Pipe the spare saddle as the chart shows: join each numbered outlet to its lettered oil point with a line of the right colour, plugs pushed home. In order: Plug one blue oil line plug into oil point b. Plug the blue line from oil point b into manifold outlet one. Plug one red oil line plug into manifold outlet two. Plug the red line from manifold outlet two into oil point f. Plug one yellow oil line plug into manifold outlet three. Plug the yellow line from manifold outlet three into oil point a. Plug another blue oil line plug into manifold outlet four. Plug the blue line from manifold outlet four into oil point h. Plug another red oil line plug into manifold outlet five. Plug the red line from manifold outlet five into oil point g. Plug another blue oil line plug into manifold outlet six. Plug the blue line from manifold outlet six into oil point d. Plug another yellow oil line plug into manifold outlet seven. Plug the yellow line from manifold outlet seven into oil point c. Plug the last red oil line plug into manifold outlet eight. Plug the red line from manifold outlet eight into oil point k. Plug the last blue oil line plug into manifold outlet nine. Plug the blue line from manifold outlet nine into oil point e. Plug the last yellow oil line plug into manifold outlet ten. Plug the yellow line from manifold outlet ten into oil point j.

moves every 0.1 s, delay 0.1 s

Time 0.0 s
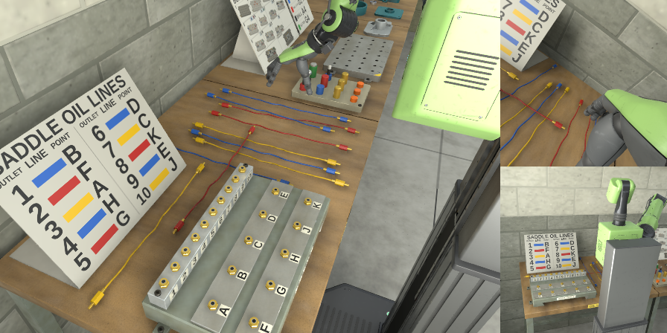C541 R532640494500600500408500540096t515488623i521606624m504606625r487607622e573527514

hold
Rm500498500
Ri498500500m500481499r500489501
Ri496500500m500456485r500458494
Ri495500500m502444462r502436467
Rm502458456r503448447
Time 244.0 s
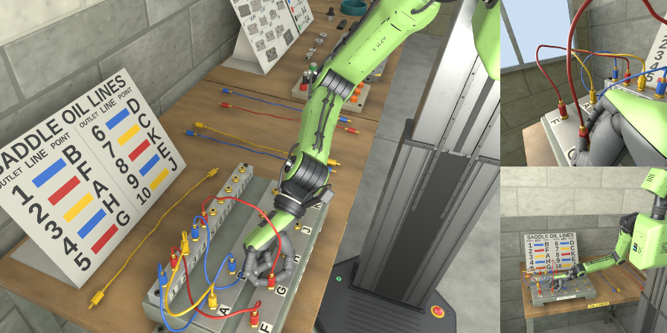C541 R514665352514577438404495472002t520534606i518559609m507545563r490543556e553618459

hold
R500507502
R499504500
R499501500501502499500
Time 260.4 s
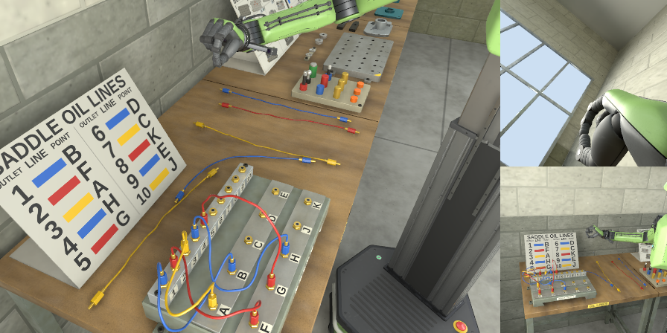C541 R483598445460536416485407468000t517541606i521551607m507543569r490541561e568592521

Rm500501498r500501499
Rm500501499
Rm500500501r500500501 B502500502
B511500513
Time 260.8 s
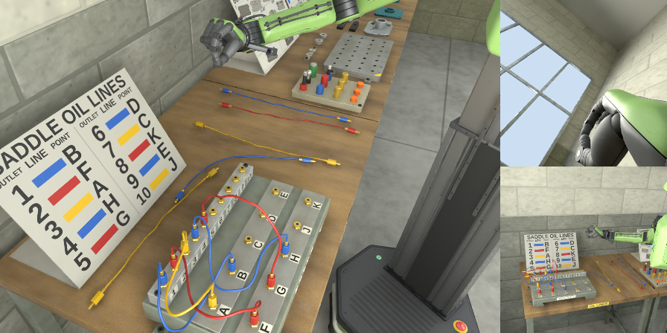C541 R483598445460536416485407468000t517540606i519552608m507544567r490542559e568592521

B525501532
R498501496r500500501 B539502556
B548504570
B550504571
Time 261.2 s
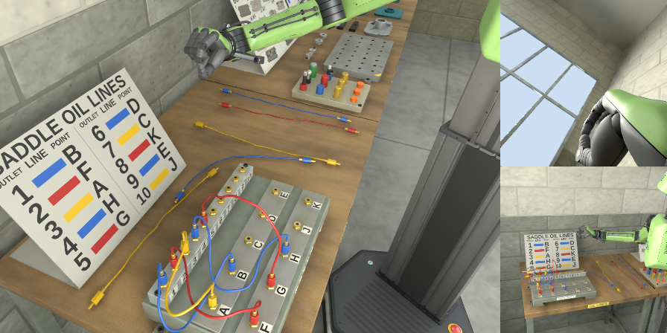C541 R475598424467535412488406467000t517540606i519552608m507544568r490541560e556592510

B545504564
B535503550
B521502531
hold
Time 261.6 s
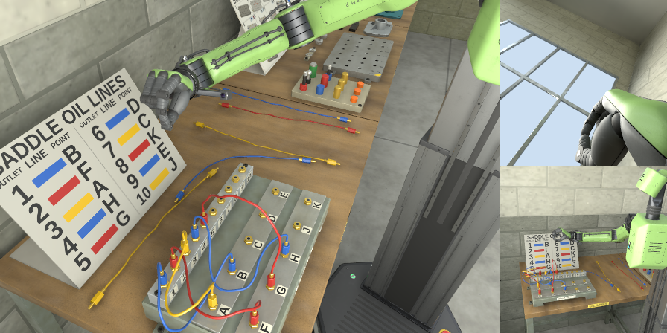C541 R466599383482536409493407465000t517540606i519552608m507544568r490542560e532592480

R501499505
hold
hold
hold
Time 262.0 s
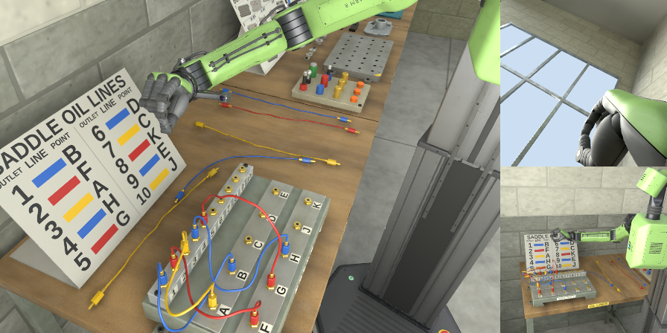C541 R466598382483536408494407465000t517540606i519552608m507544568r490542560e529592476

hold
hold
hold
Ri500498499
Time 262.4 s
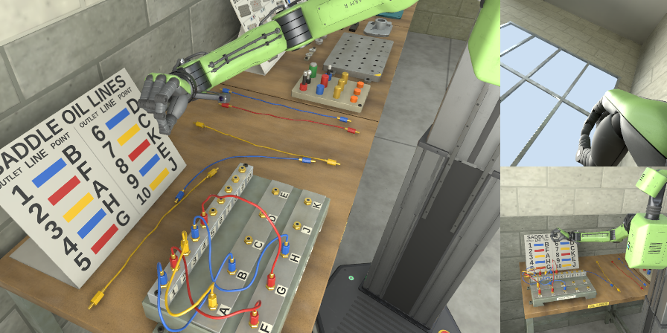C541 R466598382482536408494407465000t517540606i519552608m507544568r490542560e529592477

hold
R503505498502500497500t500500499i500500499m500500501 B500500500
R510513497506500492500t500495501i499507500m500500502r500499502
R517521497509501486500t500489500i499514500r500499505
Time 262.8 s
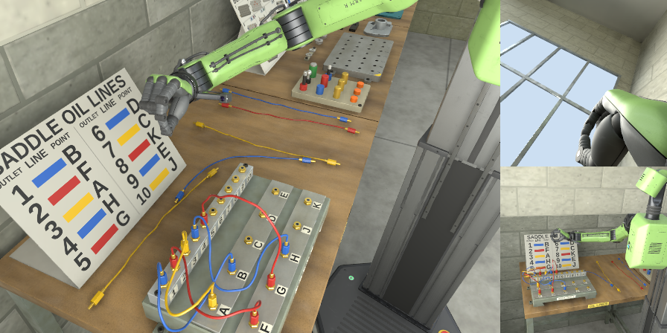C541 R467600381483538409491408463000t517540606i519552607m507543568r490541561e530591477

R522527498512502481500t500487502i498515501m500500502r500499505
R526532498513504479500t500489502m500500502
R529534499514506478500t500495500m500500505
R530535501514508477500
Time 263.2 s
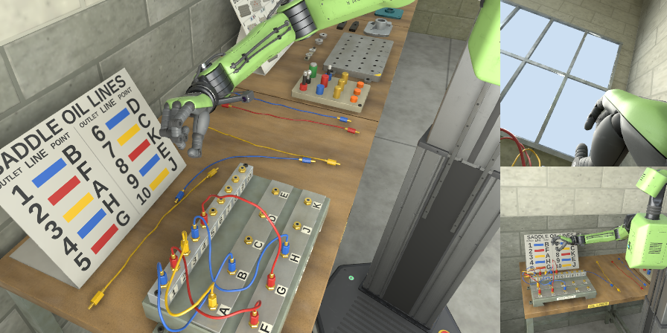C541 R477613381493557418465422449014t517527608i517568608m507543571r490540566e533588484

R531533504514510477500i500499500
R531532507513512478500
R530531510512514479500
R528529513511516479500
